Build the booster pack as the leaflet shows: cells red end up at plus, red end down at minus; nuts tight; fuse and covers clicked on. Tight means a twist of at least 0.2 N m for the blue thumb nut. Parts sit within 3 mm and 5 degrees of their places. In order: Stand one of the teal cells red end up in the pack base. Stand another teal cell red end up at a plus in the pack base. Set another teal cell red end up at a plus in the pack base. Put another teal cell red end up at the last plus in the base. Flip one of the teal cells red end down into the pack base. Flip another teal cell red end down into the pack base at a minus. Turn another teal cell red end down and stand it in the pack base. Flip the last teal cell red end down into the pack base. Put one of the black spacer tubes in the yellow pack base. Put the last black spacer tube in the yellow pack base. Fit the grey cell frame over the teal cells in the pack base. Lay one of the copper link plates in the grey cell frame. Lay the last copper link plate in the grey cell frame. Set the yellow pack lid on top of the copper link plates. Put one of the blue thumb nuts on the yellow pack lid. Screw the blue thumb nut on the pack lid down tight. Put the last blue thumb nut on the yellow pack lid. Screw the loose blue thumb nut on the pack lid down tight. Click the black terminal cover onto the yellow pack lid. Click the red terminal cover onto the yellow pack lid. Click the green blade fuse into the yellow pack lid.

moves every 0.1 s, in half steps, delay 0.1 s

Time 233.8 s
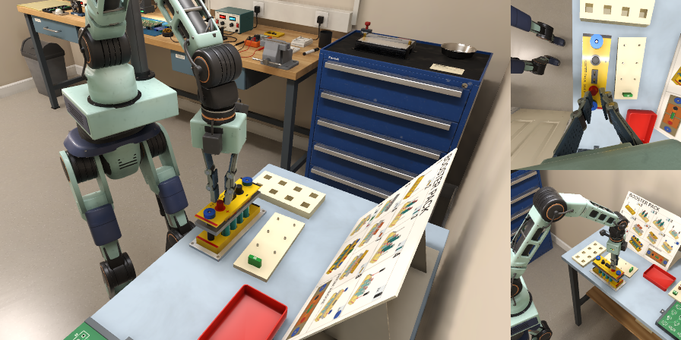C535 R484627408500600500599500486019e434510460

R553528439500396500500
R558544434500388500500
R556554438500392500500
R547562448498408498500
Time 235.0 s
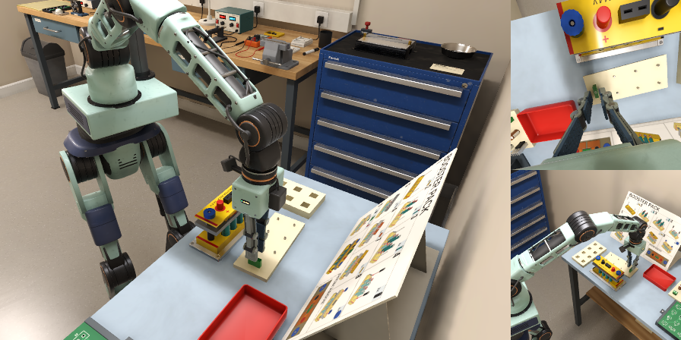C535 R501646388498600499549502587019e442536439

R498520500
R498528498500500498500
R500532498
R500524500
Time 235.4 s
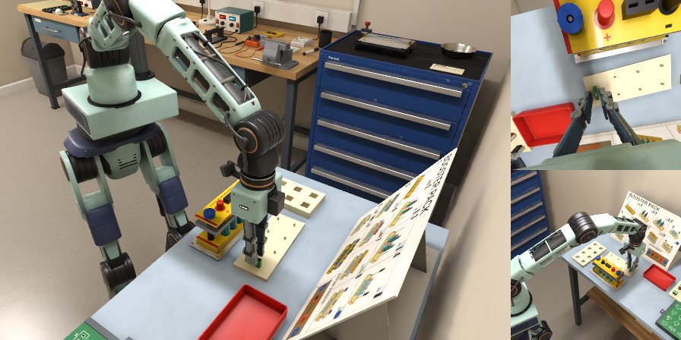C535 R501651388500600499549501587019e443539438

hold
hold
hold
R500500500500500500481
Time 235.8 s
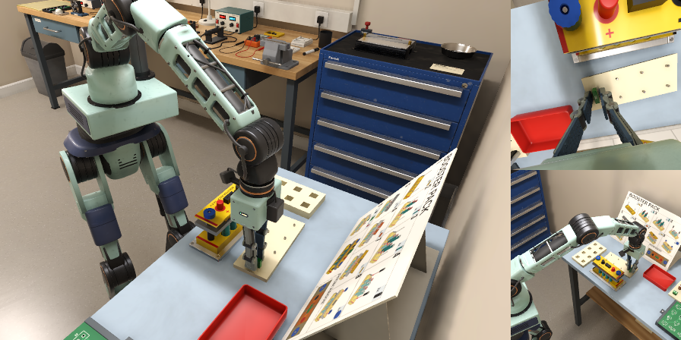C535 R501653388500600499549501587019e443539438

hold
hold
hold
hold
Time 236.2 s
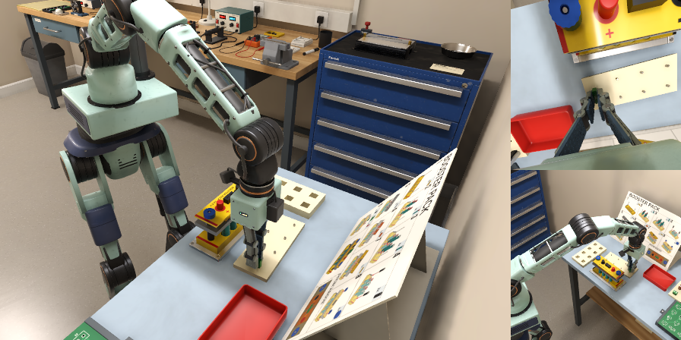C535 R501653388500600499549501587008e443539438

hold
hold
hold
R500486500
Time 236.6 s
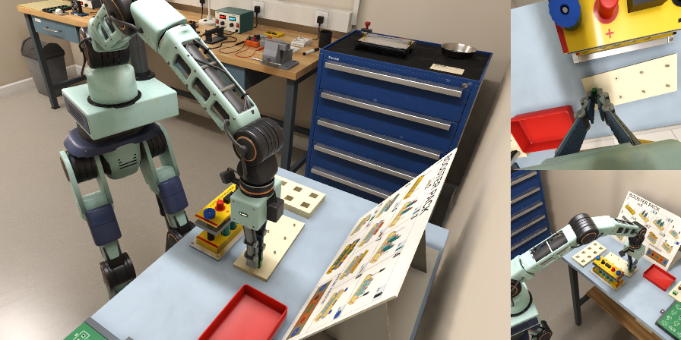C535 R501653388500600499549501587007e443539438

R500472500500502500500
R496462509500516500500
R489456522500534500500
R480446539500558500500
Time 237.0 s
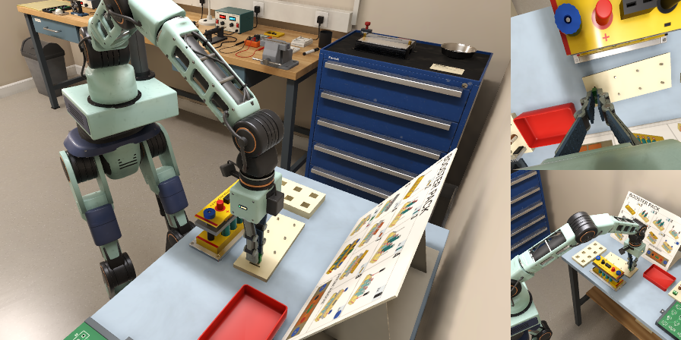C535 R500647389500600499557501583007e441533441

R473440552500578502500e484428548
R469438561500594502500e484424560
R468442567502602500500
R466448568502608500500
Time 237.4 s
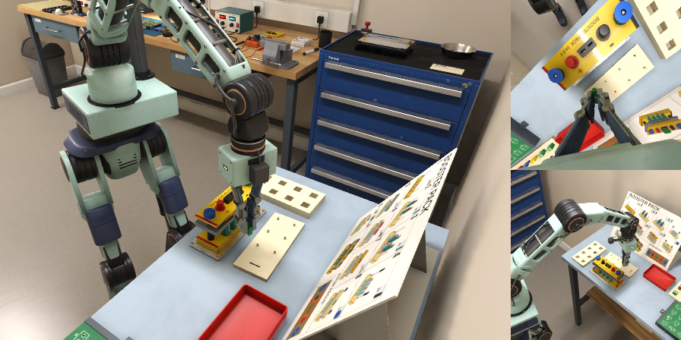C535 R494632403500600498597500525007e438516454

R466454567502604502500
R469466559502592502500
R475480550502578500500
R483496533502554500500
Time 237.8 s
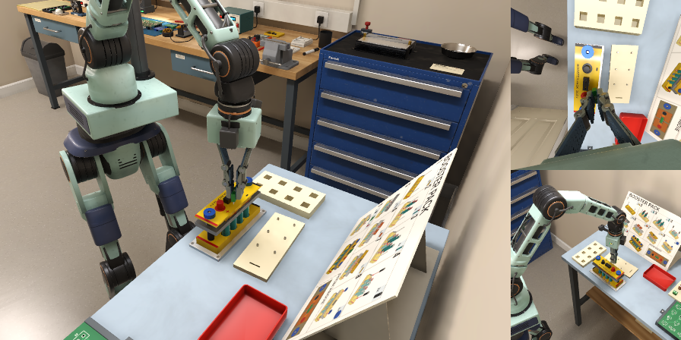C535 R488625415499600498593500464007e436506468

R492506519502532500500
R496508507502514500500
hold
hold
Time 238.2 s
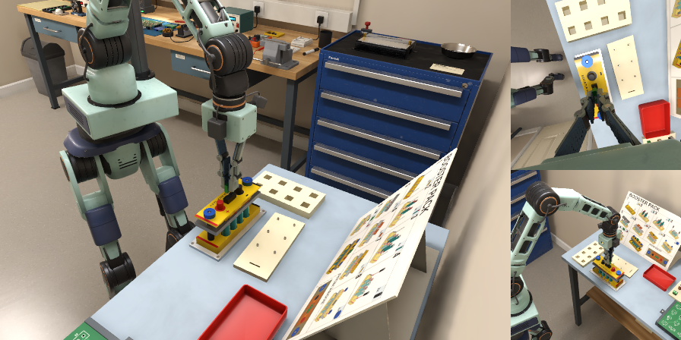C535 R486626418499600499584500445007e436505469

hold
R500502500
R500506500
R500510502498500500500
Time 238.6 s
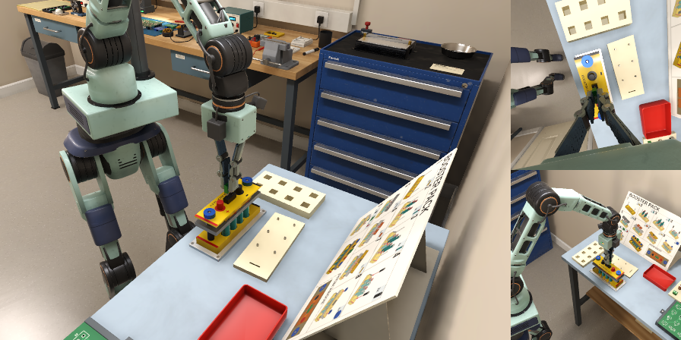C535 R486626418499600499584501446007e436505469

R500512502
R500510500
R500510498
R500512500
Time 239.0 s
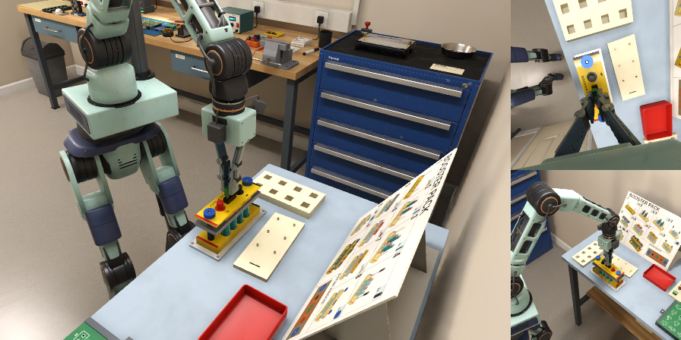C535 R486629418499600499584500446007e437506469

R500512500
R500508500
R500500500
hold
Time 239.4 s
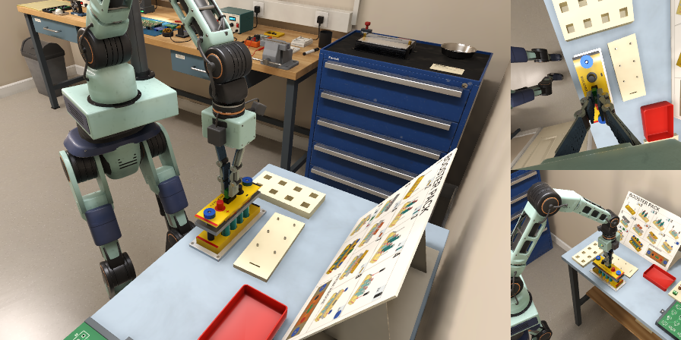C535 R486629418499600499584500446007e437506469

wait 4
R500502500
R500508500
R500512500
R498516500
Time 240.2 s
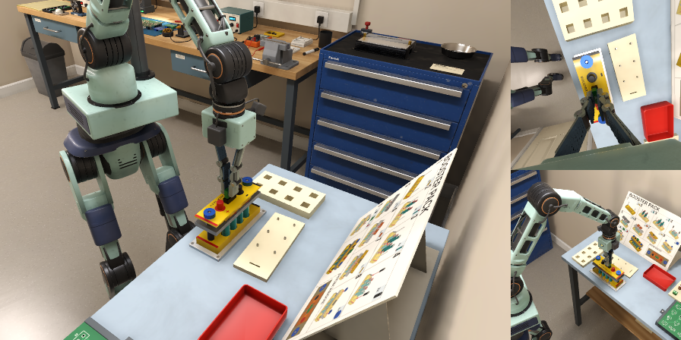C535 R486629418499600498584500446007e437506468

R498522500
R498526500
R498532500
R498536500
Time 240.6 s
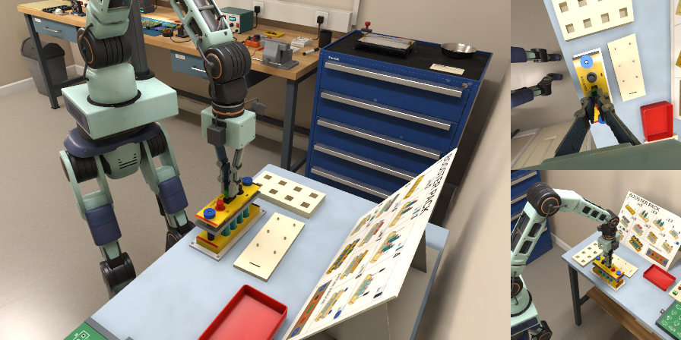C535 R486630418500600498584499446007e437506468

R503502496500500500500
hold
hold
hold
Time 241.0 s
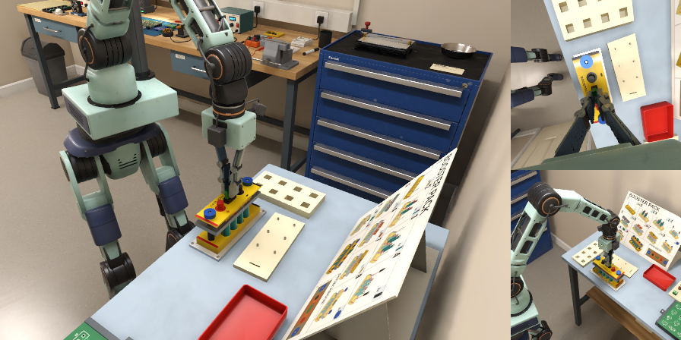C535 R486630418499600499584500446007e437507468

hold
hold
hold
R502500498
hold
hold
hold
R502498498
R502496498
hold
hold
hold
R500500500500500500500
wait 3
R500500500500500500511
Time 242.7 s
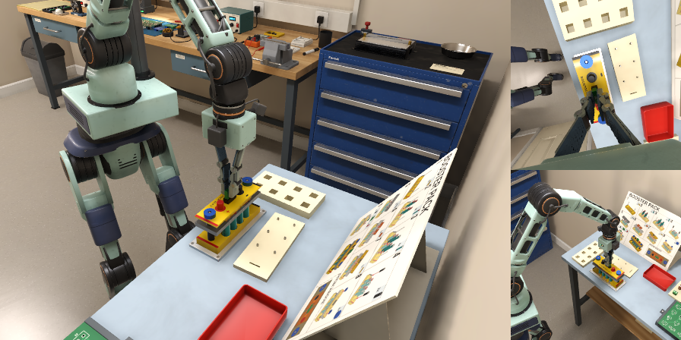C535 R486630418499600499584500446007e437506468

hold
hold
hold
R500494500
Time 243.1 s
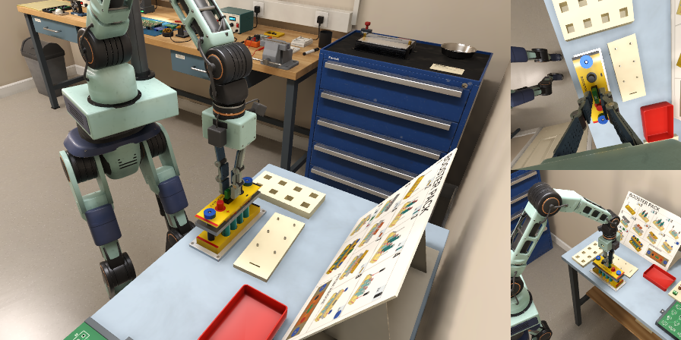C535 R486630418499600499584500446019e437506468

R500480500
R500464500
R495446503
R487432514500500500540
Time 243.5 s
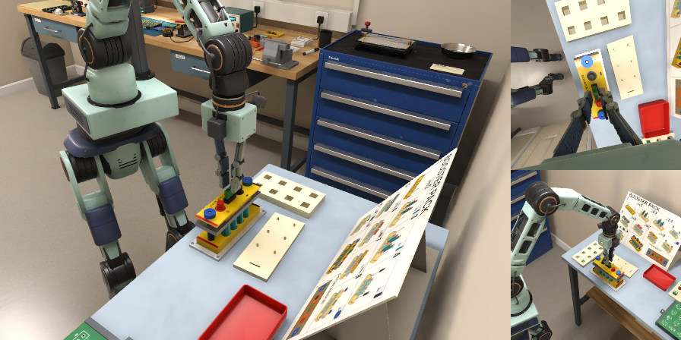C535 R486622418499600499584500446019e434504471

R474424527500500500540
R462424537500500500540
R455436542
R459452539
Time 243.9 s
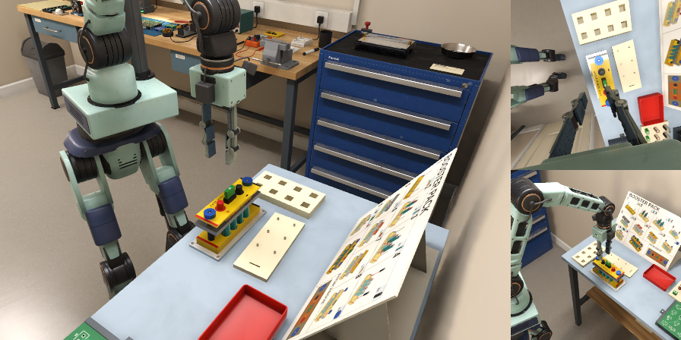C535 R479606426500600498584499446057e423496482

R469470530
R482484519
R492494509
hold
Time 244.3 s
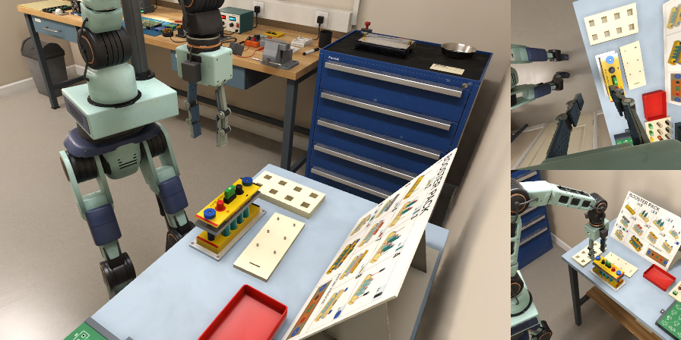C535 R474602430500600498584499446060e418493487

hold
hold
hold
hold
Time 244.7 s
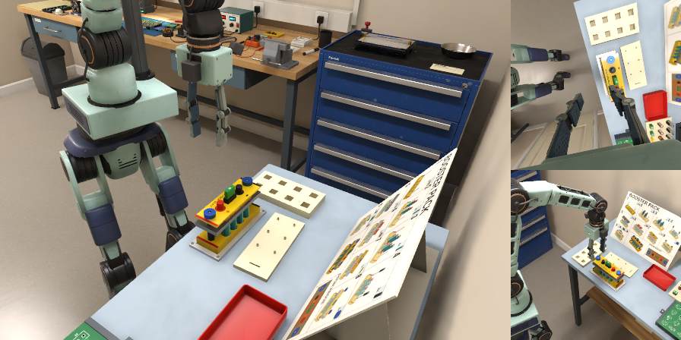C535 R474602430500600498584500446060e418493487

hold
hold
hold
hold
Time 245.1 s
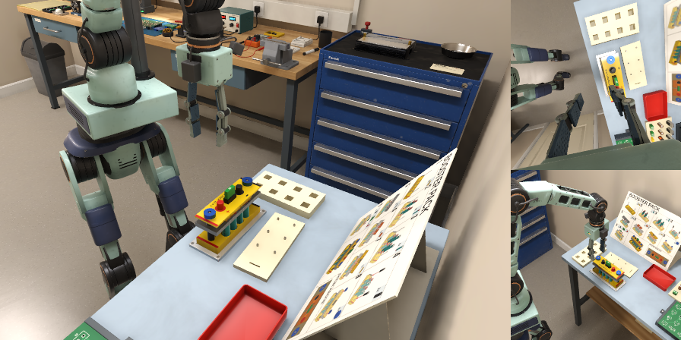C535 R474602430500600498584500446060e418493487

hold
hold
hold
hold
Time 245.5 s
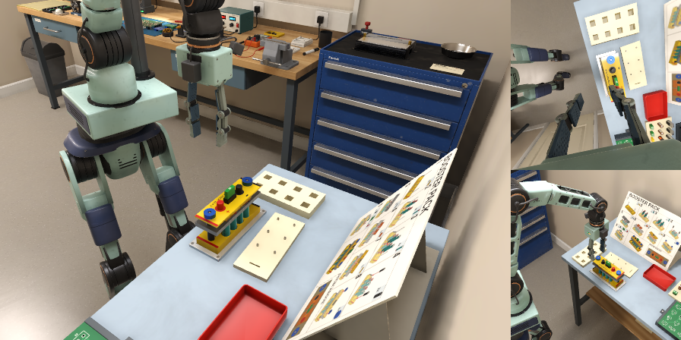C535 R474602430500600498584500446060e418493487

done
